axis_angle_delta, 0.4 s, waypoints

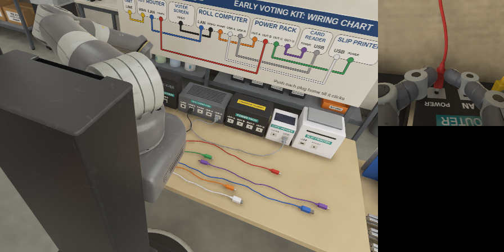R 619 321 55, 10 10 -99, -11 99 9, 7, tips 0 -17 176, 30 94 177, 0 14 178, -30 98 175. Base. Camera -259 -245 775, 71 25 -66, 38 -92 6

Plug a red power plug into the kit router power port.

position: 0.7 0.0 0.0; rotation: 0.47 -0.84 -0.26 0.1; gripper: 0.0; thumb: 0.0 1.2 -0.4; index: 0.0 0.0 0.0; middle: 0.0 -1.8 -0.7; ring: 0.0 0.0 0.0
base: 0.0 0.0 0.0
